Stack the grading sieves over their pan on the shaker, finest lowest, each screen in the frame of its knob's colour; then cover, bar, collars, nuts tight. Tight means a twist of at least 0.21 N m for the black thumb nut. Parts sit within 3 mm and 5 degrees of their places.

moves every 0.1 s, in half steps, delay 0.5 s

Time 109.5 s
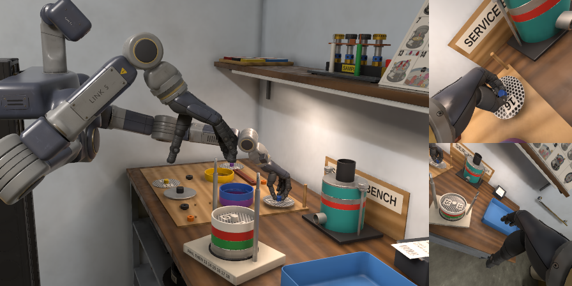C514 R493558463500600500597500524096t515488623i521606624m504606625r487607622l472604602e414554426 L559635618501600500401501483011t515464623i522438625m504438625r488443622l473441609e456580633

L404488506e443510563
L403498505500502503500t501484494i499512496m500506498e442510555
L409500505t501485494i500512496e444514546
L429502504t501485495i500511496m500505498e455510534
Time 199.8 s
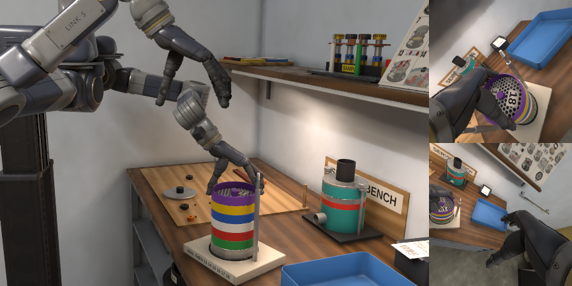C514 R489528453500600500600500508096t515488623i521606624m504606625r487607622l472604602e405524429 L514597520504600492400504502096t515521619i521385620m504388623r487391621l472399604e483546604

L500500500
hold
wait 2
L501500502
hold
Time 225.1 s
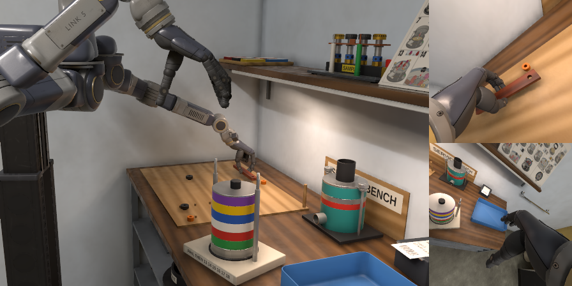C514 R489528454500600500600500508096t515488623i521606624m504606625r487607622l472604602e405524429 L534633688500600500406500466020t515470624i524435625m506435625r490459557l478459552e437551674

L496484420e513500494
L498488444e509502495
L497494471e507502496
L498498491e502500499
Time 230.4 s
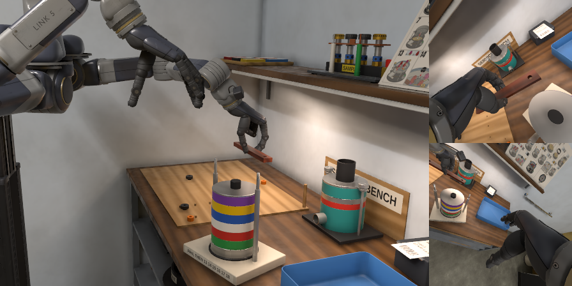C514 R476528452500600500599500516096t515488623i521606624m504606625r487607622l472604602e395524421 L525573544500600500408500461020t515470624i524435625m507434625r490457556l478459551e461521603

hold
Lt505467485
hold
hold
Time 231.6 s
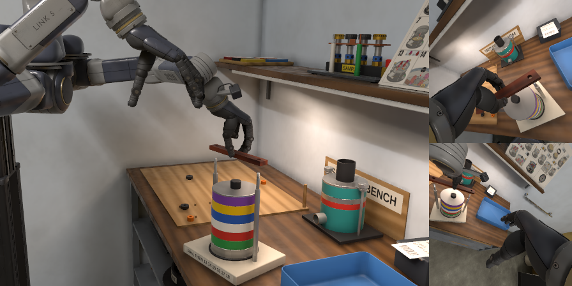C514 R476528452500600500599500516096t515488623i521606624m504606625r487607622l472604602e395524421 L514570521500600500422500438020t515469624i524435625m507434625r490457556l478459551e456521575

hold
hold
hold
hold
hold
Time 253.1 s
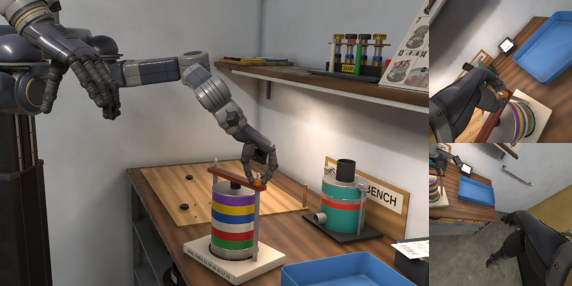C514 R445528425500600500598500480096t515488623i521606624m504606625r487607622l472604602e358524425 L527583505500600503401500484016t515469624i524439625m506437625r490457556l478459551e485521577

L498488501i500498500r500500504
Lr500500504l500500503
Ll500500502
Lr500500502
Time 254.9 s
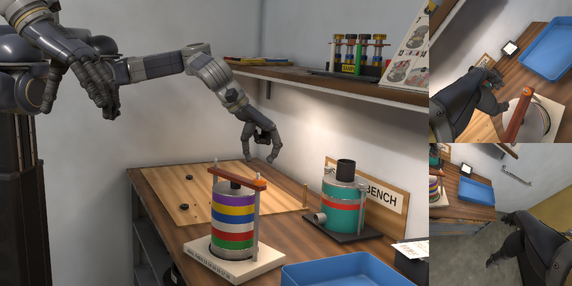C514 R445528425500600500598500480096t515488623i521606624m504606625r487607622l472604602e358524425 L529574521500600500400500496037t515479624i524427625m506426625r490460566l478461559e486516598

L514538602500506500500e463520575
L516538601e461518569
L513538601e458518563
L513538601500498500500e459518554
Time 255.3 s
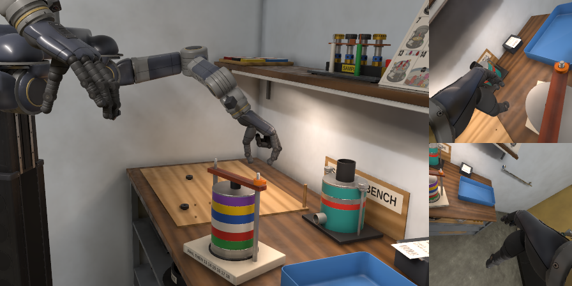C514 R445528425500600500598500480096t515488623i521606624m504606625r487607622l472604602e358524425 L533583547500600500400500507038t515479624i524427625m506426625r490460566l478461559e480520626

L513538601500496500500e458518550
L514536599500494500500e462522542
L514538599500492500500e462522539
L514538599499490498500e465516534
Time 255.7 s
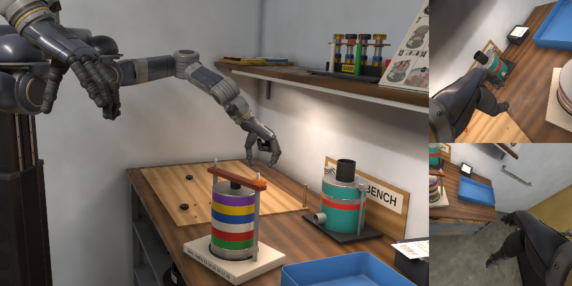C514 R445528425500600500598500480096t515488623i521606624m504606625r487607622l472604602e358524425 L536591569500600500401500510038t515479624i524427625m506426625r490460566l478461559e471524641

L513538601500488500500
L513538601500486500500
L513538601500484500500e476520518
L514538599502482499500e483516511
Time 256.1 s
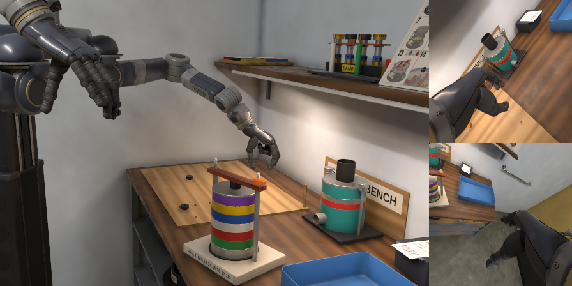C514 R445528425500600500598500480096t515488623i521606624m504606625r487607622l472604602e358524425 L539599588500600500400500508038t515479624i524427625m506426625r490460566l478461559e464527649

L513536598502480499500
L513536598500478500500
L514538599500476500500e493526501
L514538599500474500500e499526496
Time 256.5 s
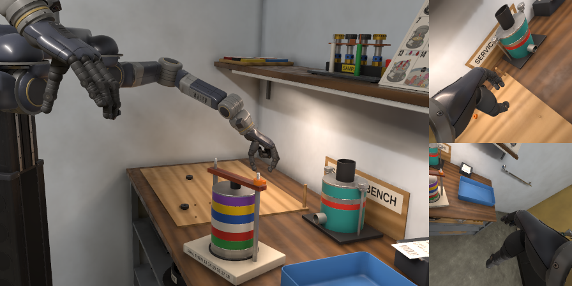C514 R445528425500600500598500480096t515488623i521606624m504606625r487607622l472604602e358524425 L543609613500600500400500497038t515479624i524427625m506426625r490460566l478461559e455533657

L513536598502472499500e502526493
L513538598502470499500e508528488
L513538598502468499500e516530482
L513534595502468499500e519532476
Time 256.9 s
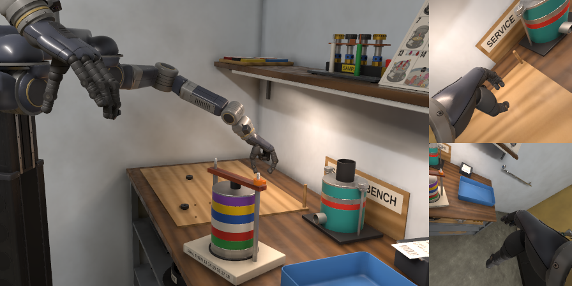C514 R445528426500600500598500480096t515488623i521606624m504606625r487607622l472604602e358524425 L546618635500600500402500481038t515479624i524427625m506426625r490460566l478461559e452538658

L510526575500474500500e524528475
L506518552500482500500e521520478
L503508526502490499500
L501502507
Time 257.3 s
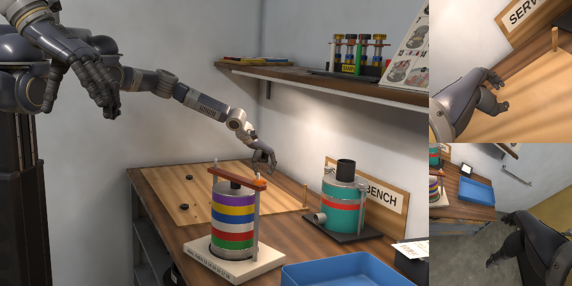C514 R445528426500600500598500480096t515488623i521606624m504606625r487607622l472604602e358524425 L549625655500600500407500463038t515479624i524427625m506426625r490460566l478461559e453543657

hold
hold
hold
hold
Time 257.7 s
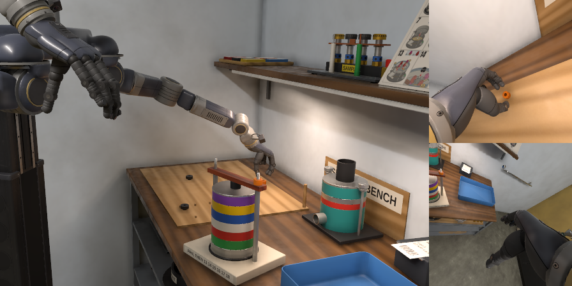C514 R445528426500600500598500480096t515488623i521606624m504606625r487607622l472604602e358524425 L551632671499600500416499446038t515479624i524427625m506426625r490460566l478461559e457549652

hold
L497498497
hold
L496498498
hold
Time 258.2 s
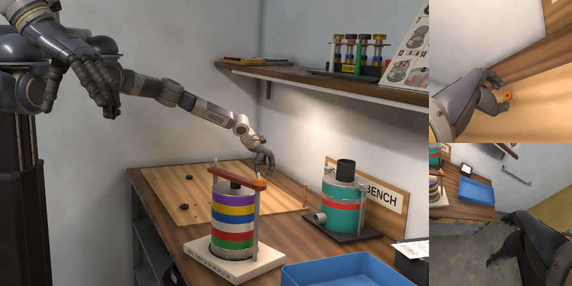C514 R445528426500600500598500480096t515488623i521606624m504606625r487607622l472604602e358524425 L552632672500600500417500445038t515479624i524427625m506426625r490460566l478461559e458549651

hold
hold
L498514501t500498500i500501500m500501500
L500530503t501493499i500503499m500503499r500500499l501500499
L500534503t501498500i500501500m500501500r499500500l501500500
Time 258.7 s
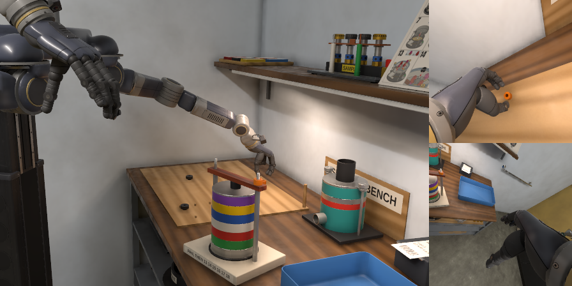C514 R445528426500600500598500480096t515488623i521606624m504606625r487607622l472604602e358524425 L552632672500600500417500445038t515479624i524427625m506426625r490460566l478461559e458549651

L498530501t501494499i500503500m500503499r500500499l500500499
L497518500t500503501i500500501m500500501r500500501l500500501
hold
Li500499500
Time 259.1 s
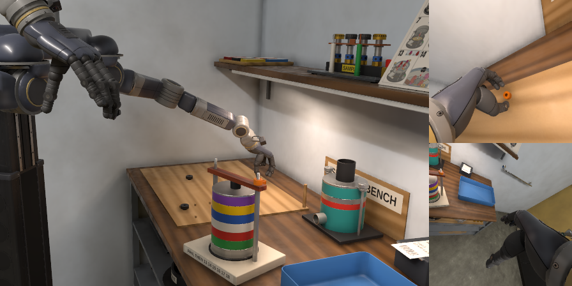C514 R445528426500600500598500480096t515488623i521606624m504606625r487607622l472604602e358524425 L552635672500600500417500445036t515478624i524427625m506427625r490460566l478461559e458550651

hold
hold
L500498500500498500500t500494500i500505500m500505500
Lt500487500i500512500m500513500
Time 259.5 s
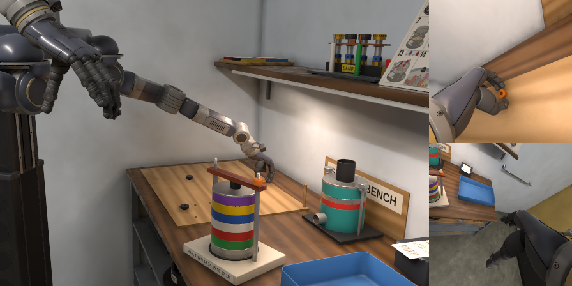C514 R445528426500600500598500480096t515488623i521606624m504606625r487607622l472604602e358524425 L552640672500600500417500445031t515475624i524429626m506429625r490460566l479461559e459555648

Lt500490500i500510500m500510500
Lt500494498i499503499m500503498r500500499l500500499
Lt501490496i499503498m500504497r500500497l500500497
L497500500t501485495i499506498m500507497
Lt500491498i500504499m500505499r500500497l501500497
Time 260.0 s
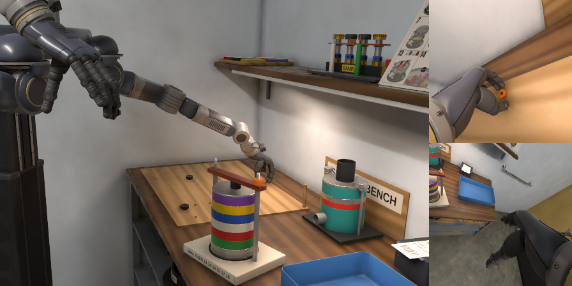C514 R445528426500600500598500480096t515488623i521606624m504606625r487607622l472604602e358524425 L552640673500600500417500444032t515477625i524430625m506429626r490460566l479461560e460555647

L497498500r500500497
L497496500r500500497l501499498
L497494500r500500497l500499498
L497492500
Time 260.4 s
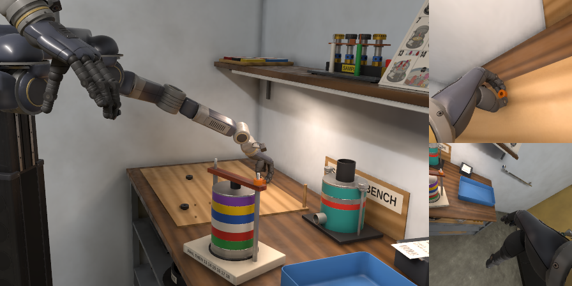C514 R445528426500600500598500480096t515488623i521606624m504606625r487607622l472604602e358524425 L552640673500600500417500444015t515467624i523438625m506437625r490460565l478461559e460555647

L498488501m500506498r500499497l500500498
L498474501
L496460495500502500500r500499498l500499498
L488456476500506500500e484462528
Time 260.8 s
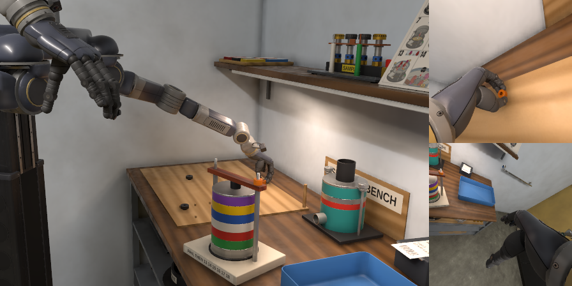C514 R445528426500600500598500480096t515488623i521606624m504606625r487607622l472604602e358524425 L552640672500600500417500444014t515467624i524439625m506437625r490460561l479460555e459554648

L480454454500510500500r499499499l500499498e475456533
L471454430500514500500e468456534
L464454413499518498500t501490497i499504499r500499499e471456531
L462454407498518501500t501489497i499505499m500507497r500499499e473458524
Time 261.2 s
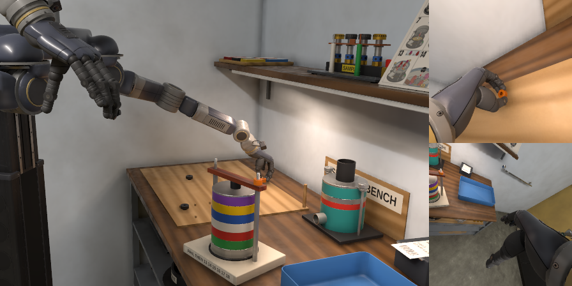C514 R445528426500600500598500480096t515488623i521606624m504606625r487607622l472604602e358524425 L552637673500600500417500444014t515467624i524439625m506437625r490460558l479460553e459553649

L462454407498518501500t501487496r500498499e478466518
L464454406498520501500e485466513
L464454406498520501500i499505498m499507497e489468509
L462454407500520500500e494472505
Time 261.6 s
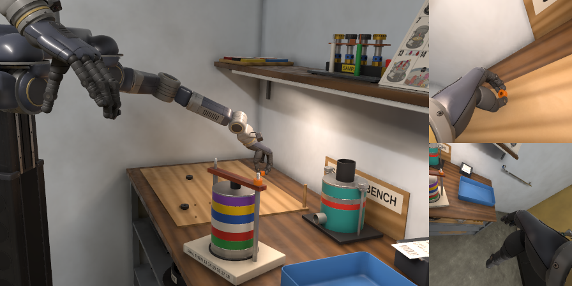C514 R445528426500600500598500480096t515488623i521606624m504606625r487607622l472604602e358524425 L548627663500600501413501450014t515467624i524439625m506437625r490459557l478458551e453544656

L463452408500518500500e501468502
L463454408498518501500e506472498
L462454407498520501500e509472495
L463454408498520501500t500490497i499504499m500506498e514470491
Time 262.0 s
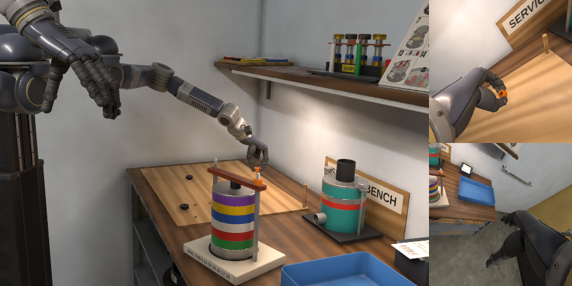C514 R445528426500600500598500480096t515488623i521606624m504606625r487607622l472604602e358524425 L539616640500600500406500465013t515467624i524439625m507437625r490457556l478458551e448533661

L463454408498520501500t500492498i500503499m500505498e518474488
L462454407500520500500t500491497e521476485
L465452407500518500500t500489497i499504499m500506498e529476479
L463454408498518501500t500490497e531478477
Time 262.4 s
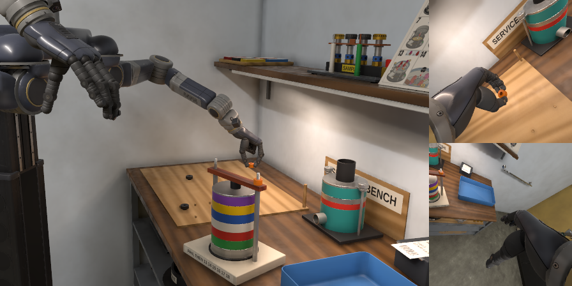C514 R445528426500600500598500480096t515488623i521606624m504606625r487607622l472604602e358524425 L533607622500600500403501477013t515467624i524439625m506437625r490457556l478458551e448529661

L462454410498520501500t501489497e534474469
L462454410500520500500t500492498i500503499m500505498e536472468
L463454408500518500500e542484460
L463454408500518500500e543508464
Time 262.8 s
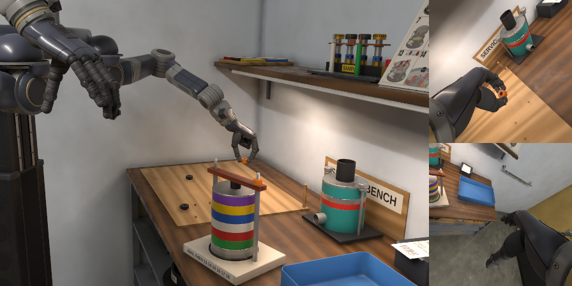C514 R445528425500600500598500480096t515488623i521606624m504606625r487607622l472604602e358524425 L525597601501600500400501492014t515467624i524439625m506437625r490457556l478458551e451522659

L465454410498520501500
L463456411498520501500
L463454411500518500500
L463458408500518500500e543476433
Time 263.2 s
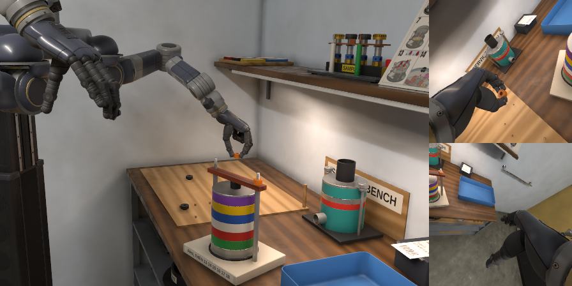C514 R445528425500600500598500480096t515488623i521606624m504606625r487607622l472604602e358524425 L516585578501600500400501508014t515467624i524439625m506437625r490457556l478458551e461516651

L465464410500518500500e539476431
L469478427500516500500e531490443
L477490449498512501500e521500459
L488498476e511500478
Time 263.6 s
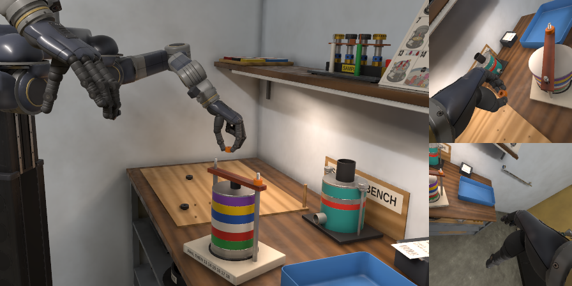C514 R445528425500600500598500480096t515488623i521606624m504606625r487607622l472604602e358524425 L510577560500600500402500521014t515467624i524439625m506437625r490457556l478458551e468516643

L496500495
L500500503499500498500
hold
hold
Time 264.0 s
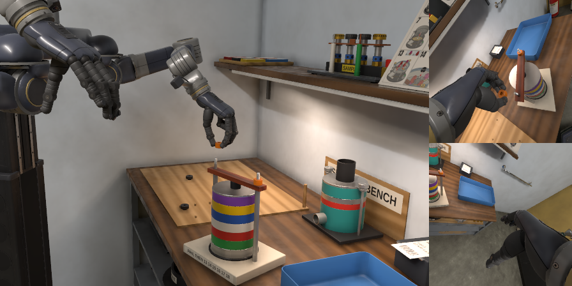C514 R445528425500600500598500480096t515488623i521606624m504606625r487607622l472604602e358524425 L502569541500600501406500534014t515467624i524439625m506437625r490457556l478458551e477512629

hold
L497498503
L497498505
hold
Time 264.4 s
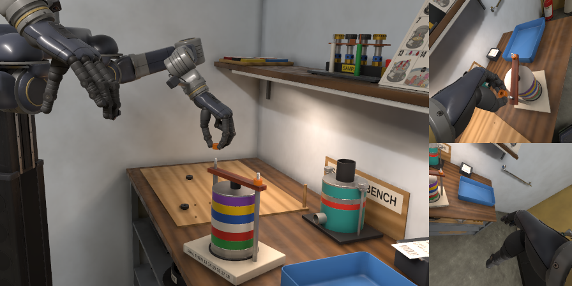C514 R445528425500600500598500480096t515488623i521606624m504606625r487607622l472604602e358524425 L501569537500600500407500536014t515467624i524439625m506437625r490457556l478458551e478512626

hold
L497500503
hold
hold
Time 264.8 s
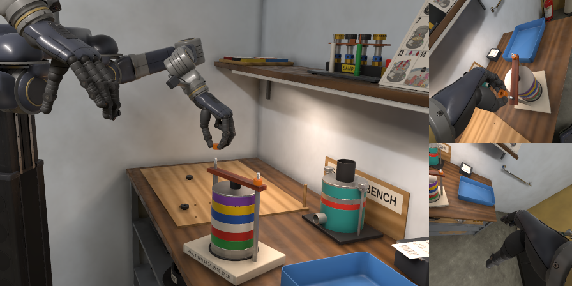C514 R445528425500600500598500480096t515488623i521606624m504606625r487607622l472604602e358524425 L501569537500600500407500536014t515467624i524439625m506437625r490457556l478458551e478512626

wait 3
L497508503
L496520501
L493526498
L494524499
L497516503
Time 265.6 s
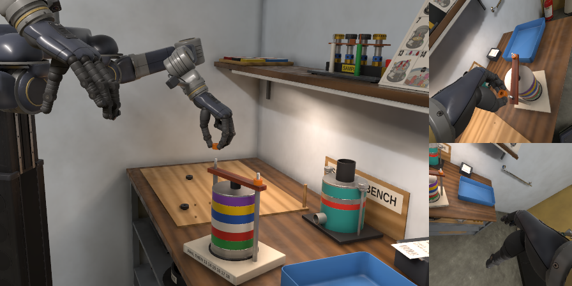C514 R445528425500600500598500480096t515488623i521606624m504606625r487607622l472604602e358524425 L501569537500600500407500536014t515467624i524439625m506437625r490457556l478458551e478512627

L501508504
L502506506
L502506506
L501506504
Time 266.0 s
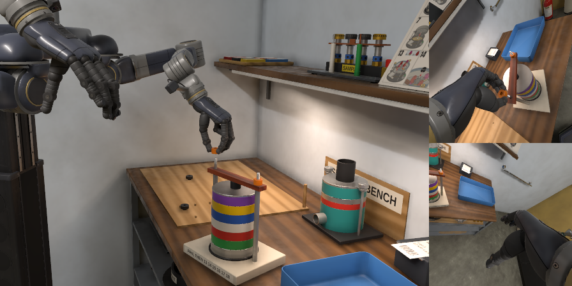C514 R445528425500600500598500480096t515488623i521606624m504606625r487607622l472604602e358524425 L500573537500600500407500536014t515467624i524439625m506437625r490457556l478458551e479514626

L498506501
L498506501
L497506503t501491497
L497504503
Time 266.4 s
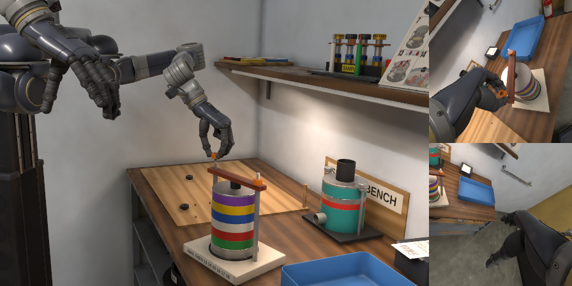C514 R445528425500600500598500480096t515488623i521606624m504606625r487607622l472604602e358524425 L501576537500600500407500536014t515467624i524439625m506437625r490457556l478458551e479516626

hold
hold
hold
hold
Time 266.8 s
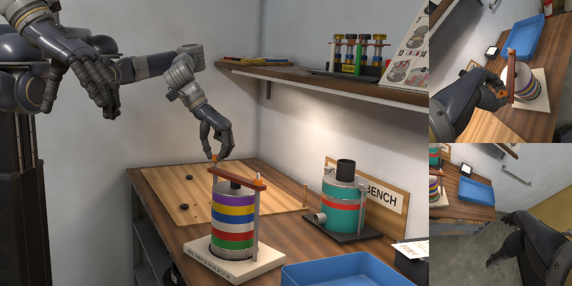C514 R445528425500600500598500480096t515488623i521606624m504606625r487607622l472604602e358524425 L501578537500600500407500536014t515467624i524439625m506437625r490457556l478458551e480517626

L500498503
hold
L500500503
Le499492496
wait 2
L497510503
L497520503
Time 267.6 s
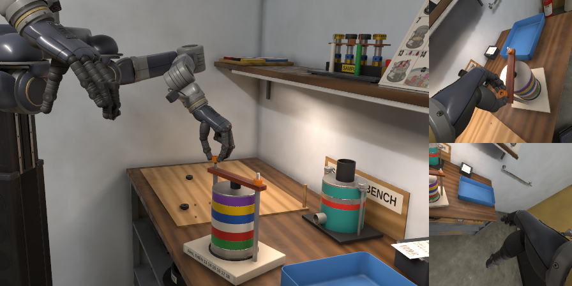C514 R445528425500600500598500480096t515488623i521606624m504606625r487607622l472604602e358524425 L501578537500600500407500536014t515467624i524438625m506437625r490457556l478458551e480517626

L498522501
L500520503
L500512503
hold
